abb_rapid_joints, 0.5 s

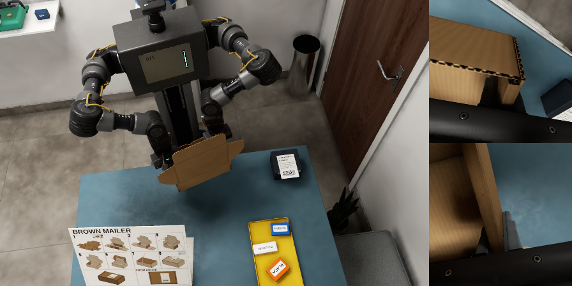R joints 109 14 -118 113 -61 -2 -1, 498 -114 147, 18 2 -98, 13 -99 0, 9. L joints 110 12 -118 119 -64 -3 21, 466 114 147, 17 3 -98, -12 99 0, 9. Torso joints 801. Base. Camera 1265 -56 1489, -53 10 -84, 29 95 -7
T_ROB_R: MoveAbsJ [109.1,14.3,-118.5,113.4,-61.4,-2.3,-0.9], vmax, fine, tool0;
T_ROB_R: g_MoveTo 9.0;
T_ROB_L: MoveAbsJ [109.9,11.8,-118.3,119.2,-63.8,-3.4,21.1], vmax, fine, tool0;
T_ROB_L: g_MoveTo 9.0;
Set_torso [801.5];
Set_base [0.0,0.0,0.0];

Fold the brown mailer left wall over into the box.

T_ROB_R: MoveAbsJ [109.2,14.0,-118.3,113.5,-61.6,-2.2,-0.5], vmax, fine, tool0;
T_ROB_R: g_MoveTo 0.0;
T_ROB_L: MoveAbsJ [109.9,11.9,-118.4,119.2,-63.9,-3.3,20.9], vmax, fine, tool0;
T_ROB_L: g_MoveTo 0.0;
Set_base [0.0,0.0,0.7];
